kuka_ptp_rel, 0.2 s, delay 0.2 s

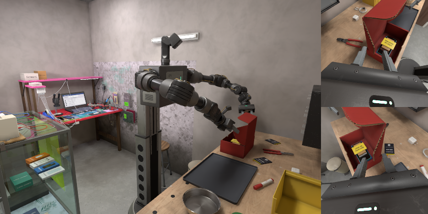R joints 87 27 -115 110 -12 -25 -94, 554 5 184, 42 68 -60, 89 -44 13, 45. L joints 73 65 -90 95 -31 22 -130, 572 317 186, 34 -73 -59, -93 -33 -14, 45. Torso joints 875. Base. Camera 824 -1093 571, -58 78 -23, 80 60 0

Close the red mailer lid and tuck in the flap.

R: PTP_REL {A1 1.25, A2 -0.60, A3 -1.28, A4 -6.19, A5 1.55, A6 11.32, A7 -5.90}
L: PTP_REL {A1 3.79, A2 -5.32, A3 -3.89, A4 -9.96, A5 -4.19, A6 9.76, A7 -9.83}
